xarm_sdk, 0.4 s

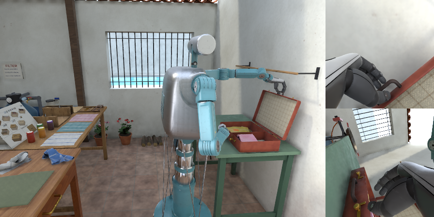R 314 60 119, 60 45 -66, -1 83 56, 26, tips 15 27 124, 21 67 125, 4 67 125. L 783 190 400, 38 0 -92, -92 0 -38, 16, tips 15 -31 124, 21 -63 125, 4 -62 126. Base. Camera -255 -1202 682, 8 96 -27, 100 -8 0
right.set_servo_cartesian([314.3, 59.6, 119.1, 139.7, 30.0, 157.5])
right.set_gripper_position(227)
right.move_thumb(15.2, 26.6, 124.4)
right.move_index(21.0, 67.3, 125.2)
right.move_middle(3.9, 67.1, 124.9)
left.set_servo_cartesian([783.3, 189.8, 400.4, -157.5, -0.2, -90.2])
left.set_gripper_position(145)
left.move_thumb(14.8, -31.2, 124.4)
left.move_index(21.1, -63.3, 125.3)
left.move_middle(4.2, -61.9, 125.7)
base.move(0.0, 0.0, 0.0)

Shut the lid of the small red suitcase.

right.set_gripper_position(226)
right.move_thumb(15.1, 26.7, 124.3)
right.move_index(21.1, 68.0, 125.9)
left.set_servo_cartesian([783.4, 189.9, 400.4, -157.5, -0.2, -90.2])
left.set_gripper_position(14)
left.move_thumb(14.8, -37.4, 124.4)
left.move_index(21.1, -55.4, 125.4)
left.move_middle(4.2, -52.3, 125.7)
